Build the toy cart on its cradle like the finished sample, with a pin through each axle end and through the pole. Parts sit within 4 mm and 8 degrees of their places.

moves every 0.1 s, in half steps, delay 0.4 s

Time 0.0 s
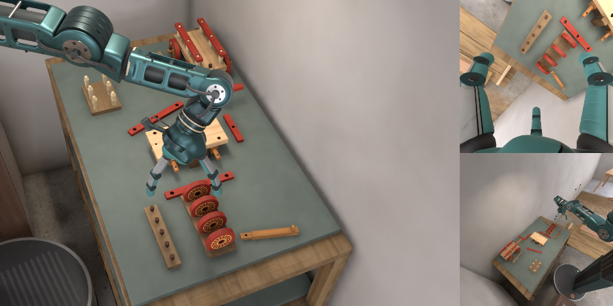C549 R489731433500600500584500555147t500416653i573542653m427542653e442653452

hold
R511504501499504493500
R528510506497508484500
R552516510497516471500
R575524514497526458500
R584522515499532454500e488562510
R577514515499530457500e488570510
R565508514501528460500e492548509
R567504516505530458500e495532507
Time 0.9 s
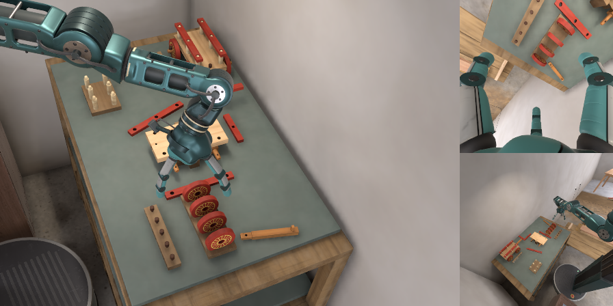C549 R499734435518598497588485545147t500416653i573542653m427542653e442656453

R575500519508538452500e492530509
R574496522514544450500
R573490523518546449500
R563484521522548451500
R553480521525548454500
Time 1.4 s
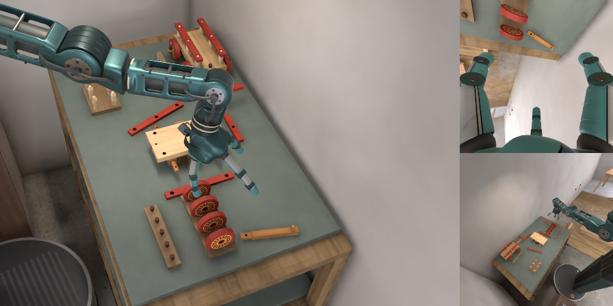C549 R519735439552585489585451519147t500416653i573542653m427542653e439668455

R543480522529548456500
R536478522533546458500
R528478521537546460500
R522478524542544463500
R513480526545542466500
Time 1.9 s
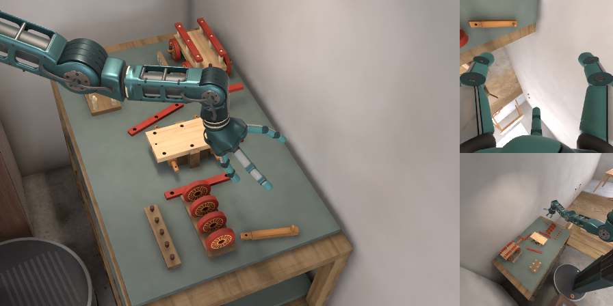C549 R535731444575562476556421474147t500416653i573542653m427542653e436678458

R507480525547540470500
R502484524541534475500
R499486518533526481500
R499492511521514488500
R498498504509506495500
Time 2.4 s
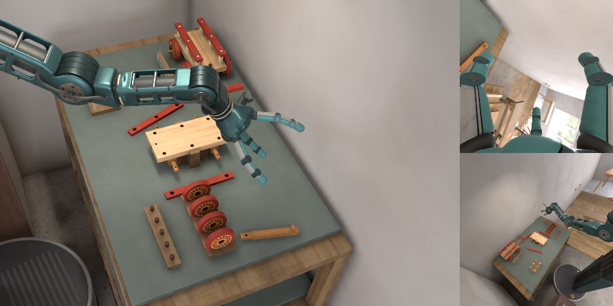C549 R540725450580548465513429431147t500416653i573542653m427542653e430689461

R500500500
hold
hold
B502500495
B509500481
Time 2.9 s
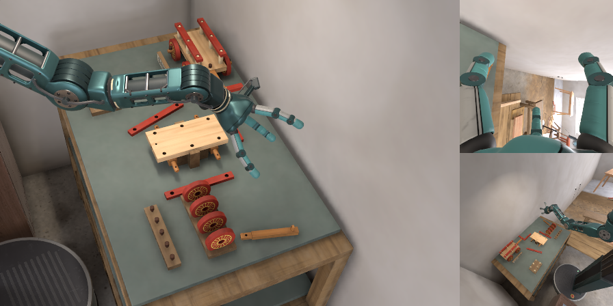C549 R540723453580547463497441419147t500416653i573542653m427542653e428693462

R502500499 B517499462
B524499447
R507506497 B525499443
B523499450
B516499464
R493494501
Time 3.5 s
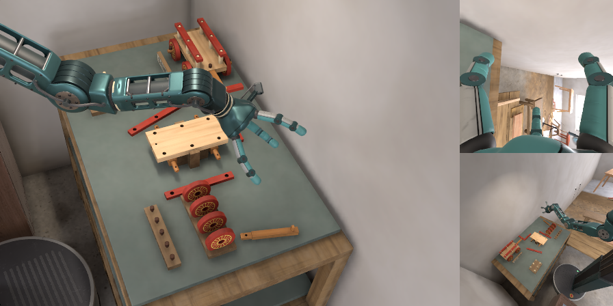C549 R542722441577547457491441420147t500416653i573542653m427542653e433693457

R491492505
hold
R497498503
hold
hold
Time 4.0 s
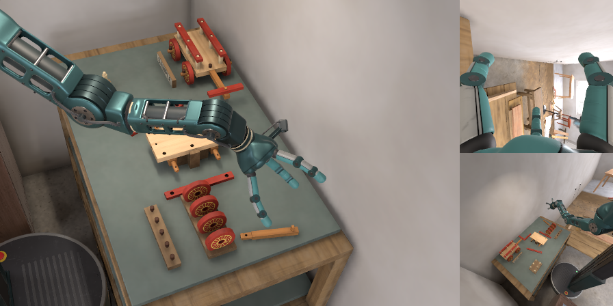C549 R548724419571547448482441421147t500416653i573542653m427542653e439693450

hold
hold
hold
hold
hold
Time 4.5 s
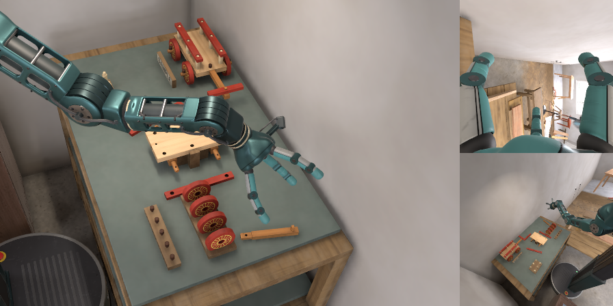C549 R548723420571547448482441421147t500416653i573542653m427542653e439693451

R503504500
R502512499e500510500
R500520500e500522500
R497530500e500534500
R498538501e500540500
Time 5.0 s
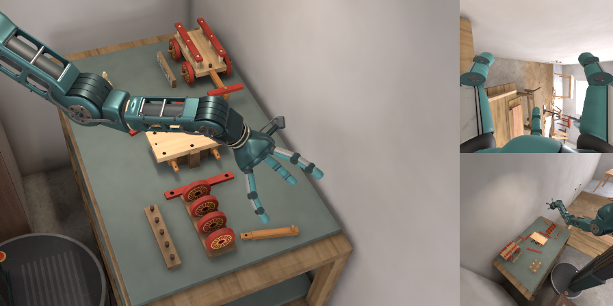C549 R547723420571547448482441421147t500416653i573542653m427542653e439693451

R500550500e500544500
R501556502e500546500
R500554500e500546500
R500548500e500544500
R500540500e500542500
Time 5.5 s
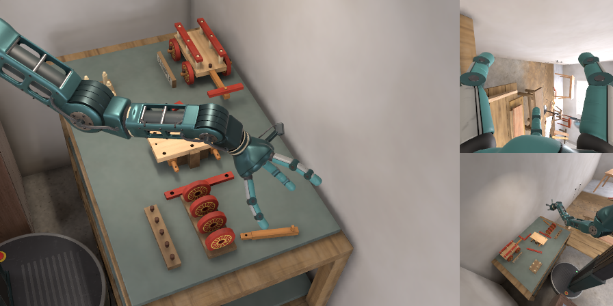C549 R547730420571547448482441421147t500416653i573542653m427542653e439701451

R500538500e500542500
R500542500e500544500
R500546500e500546500
R500544500e500546500
R500544500e500546500
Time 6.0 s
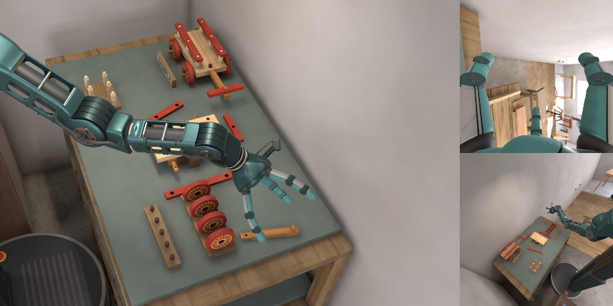C549 R547743420571547448482441421147t500416653i573542653m427542653e439712451

R500544500e500546500
R500546500e500546500
R500546500e500546500
R500544500e500546500
R500546500e500546500
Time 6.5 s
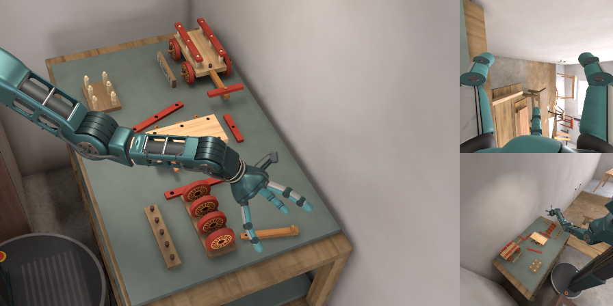C549 R547755420571547448482441421147t500416653i573542653m427542653e439724451

R498546501e500546500
R498544501e500544500
R500542500e500542500
R500542500e500542500
R500542500e500542500
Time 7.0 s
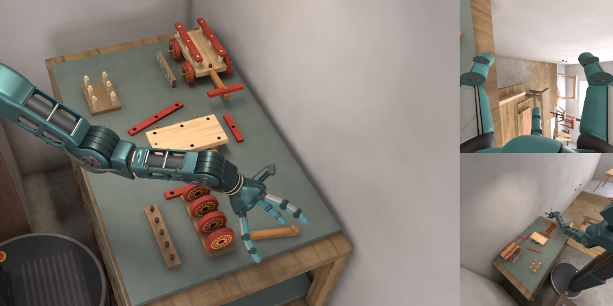C549 R547767420571547448482441421147t500416653i573542653m427542653e439736451

R500538500e500542500
R500530500e502542499
R500518500e502530499
hold
hold
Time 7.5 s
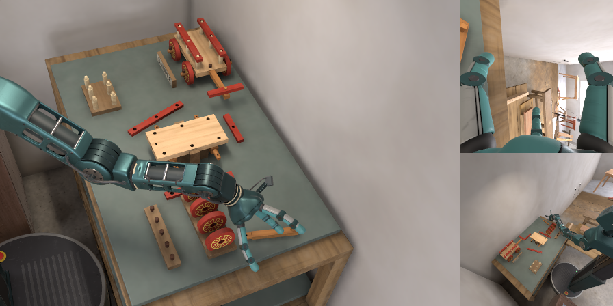C549 R547777420571547448482441421147t500416653i573542653m427542653e439747451

hold
hold
hold
R501514502
R501524502
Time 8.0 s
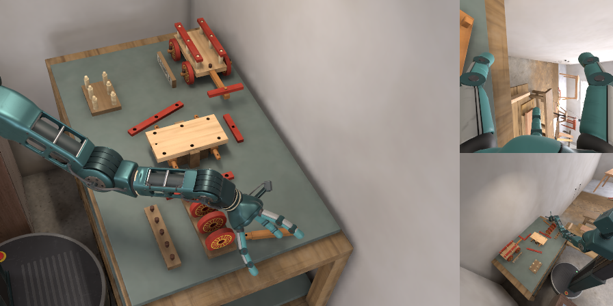C549 R547780420571547448482441421147t500416653i573542653m427542653e439750451

R501528502
R500526500
R500522500
R498518501
R499508508498498501500
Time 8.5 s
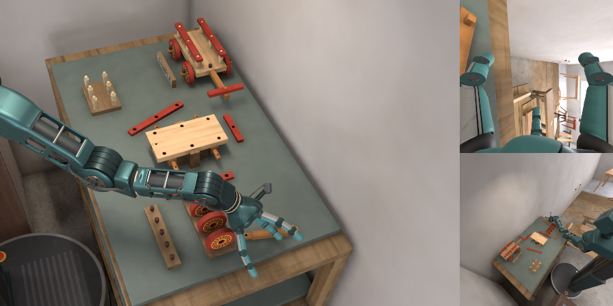C549 R547784420571547448482441421147t500416653i573542653m427542653e439751451

R498502520497498503500
R497496531494496505500
R495496535492494506500
R496494537489494506500
R496494537488494507500
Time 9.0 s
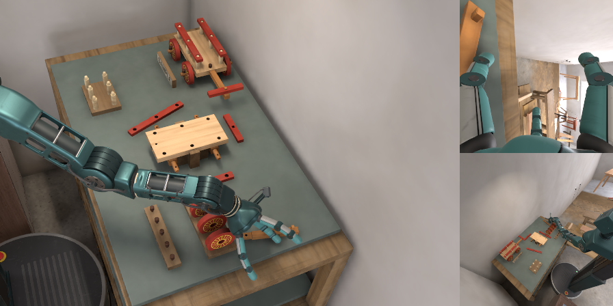C549 R547788422572547448483440422147t500416653i573542653m427542653e438751452

R495494538489494509500
R495494538491492508500
R495494538491492508500
R496494539491494508500
R497494538489494509500
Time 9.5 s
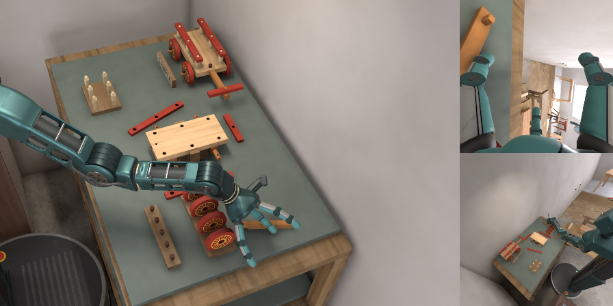C549 R546786431571547448491432427147t500416653i573542653m427542653e438753457

R497494538489494509500
R496496539491494508500
R496496539489494506500
R495496538489492506500
R496496537491492508500
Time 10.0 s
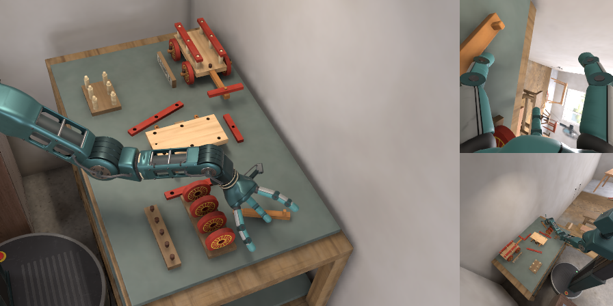C549 R545785441571547448500426433147t500416653i573542653m427542653e438753463

R497496528492494506500
R498496522494496505500
R499498511
hold
hold
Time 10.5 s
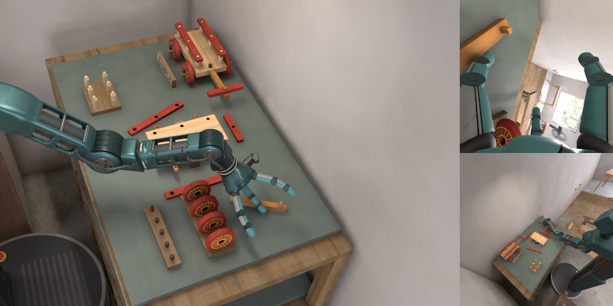C549 R544784450572547449509421440147t500416653i573542653m427542653e439753468

hold
R500484497t500505500i495497500m505497500
R500470497503500500500t500511500i491495500m509495500
R500472497506500501500t500511500i490494500m510494500
R500490503506500501500t500509500i491495500m509495500
R498500507507500502500t500506500i491495500m509495500
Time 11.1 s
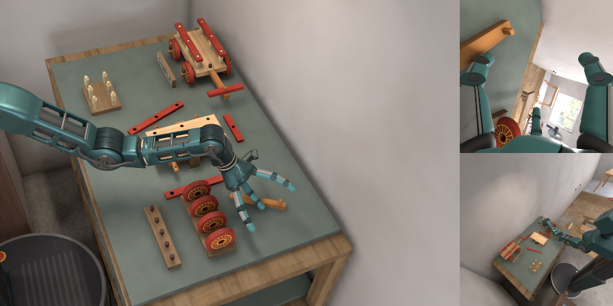C549 R544783451572547448510420441147t500417653i571541653m429541653e439752469

R498502510508500501500t500505500i491495500m509495500
R499500508508500501500t500505500i491495500m509495500
R498502510510498502500t500507500i491495500m509495500
R498502510510498502500t500508500i490495500m510495500
R498502510510500502500t500508500i490494500m510494500
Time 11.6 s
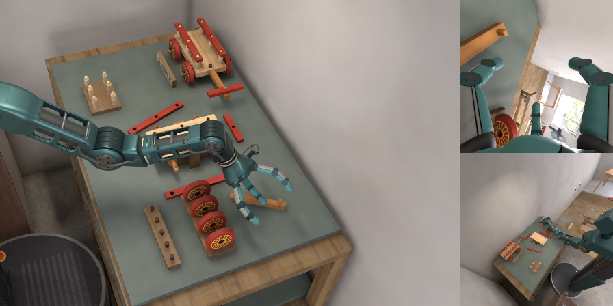C549 R544779452571551451511424436114t500432653i556532653m444532653e440751468

R499502508508500501500t500508500i490494500m510494500
R499500508508500501500t500508500i490494500m510494500
R496502508510498502500t500508500i489494500m511494500
R498500510510498502500t500509500i489494500m511494500
R498502510510498502500t500512500i489494500m511494500
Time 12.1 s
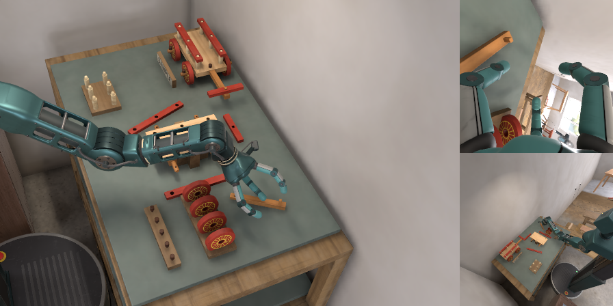C549 R543780455571555456512429430085t500444653i542524653m458524653e440751467

R499500511508500501500t500512500i489493500m511493500
R498502510508500501500t500513500i495497500m505497500
R499500511510500502500t500513499i495497499m505497499
R499502508510498502500t500510499i498499499m502499499
R499500508510498502500t500506498i489493496m511493496
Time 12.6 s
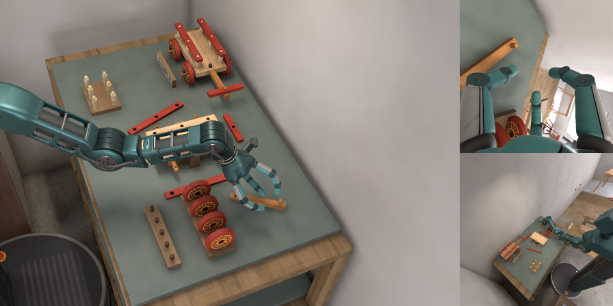C549 R542780457570560461514435425049t500460653i526515653m474515653e440751466

R496502508510500502500t500501500i499499500m501499500
R498500510508500501500t500502500i499499500m501499500
R499502508508500501500t500510497i491495495m509495495
R499502508510498502500t500501501i502501501m498501501
R499500508510498502500t500500501i500500501m500500501
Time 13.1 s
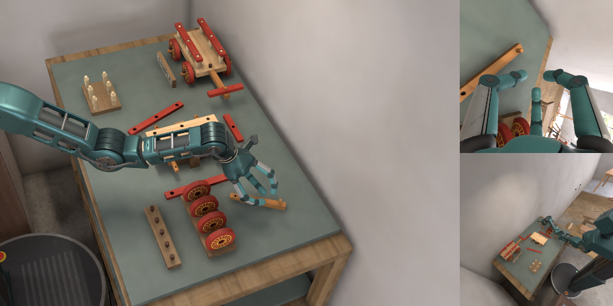C549 R542781460569564467516442420027t500473651i517510651m483510651e441750466

R498500510508498501500i507504503m493504503
R498502510508500501500
R498502510510500502500
R498502510510500502500
R498502510510498502500
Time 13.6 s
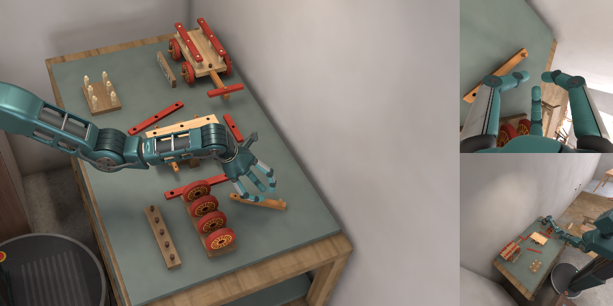C549 R542781463569568473518449416025t500476652i517510652m483510652e441749465

R498502510508498501500
R499500508508500501500
R498502510510500502500
R498502510510500502500
R499504508507498502500
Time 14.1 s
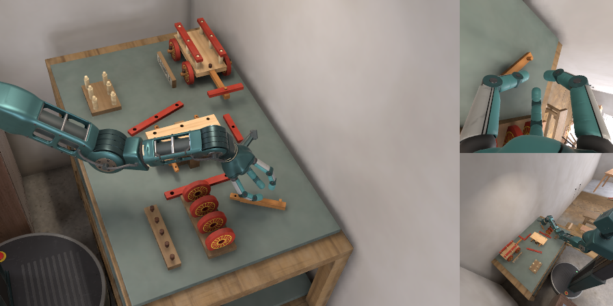C549 R541782465567571479519456412030t500476652i520512652m480512652e441749464

R499506508507498502500
R499510506507500502500
R499512506506500501500
R498514504504500499500
R500516503503500500500
